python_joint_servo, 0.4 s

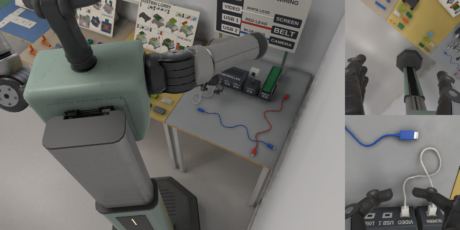R joints 62 57 -100 84 -52 -13 55, 472 -397 774, 5 -1 -100, 51 86 2, 31, tips 0 -25 129, 23 101 130, 0 24 130, -23 99 132. L joints 151 15 -135 82 -84 60 -135, 532 184 1387, 0 0 -100, 0 -100 0, 126, tips 0 76 145, 23 -74 147, 0 -74 147, -23 -74 147. Torso joints 844. Base. Camera -489 -248 1938, 58 4 -81, -6 -99 -10
right.servo_j([1.076, 0.992, -1.752, 1.474, -0.904, -0.235, 0.962])
right.gripper.move(0.031)
right.move_thumb(0.000, -0.025, 0.129)
right.move_index(0.023, 0.101, 0.130)
right.move_middle(0.000, 0.024, 0.130)
right.move_ring(-0.023, 0.099, 0.132)
left.servo_j([2.642, 0.266, -2.352, 1.428, -1.467, 1.040, -2.356])
left.gripper.move(0.126)
left.move_thumb(0.000, 0.076, 0.145)
left.move_index(0.023, -0.074, 0.147)
left.move_middle(0.000, -0.074, 0.147)
left.move_ring(-0.023, -0.074, 0.147)
torso.move(0.844)
base.move(0.000, 0.000, 0.000)

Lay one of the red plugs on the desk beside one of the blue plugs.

right.servo_j([0.973, 1.248, -1.763, 1.701, -0.788, -0.289, 0.912])
right.move_thumb(0.000, -0.026, 0.128)
right.move_index(0.023, 0.102, 0.129)
right.move_ring(-0.023, 0.102, 0.129)
left.servo_j([2.641, 0.266, -2.353, 1.427, -1.467, 1.040, -2.357])
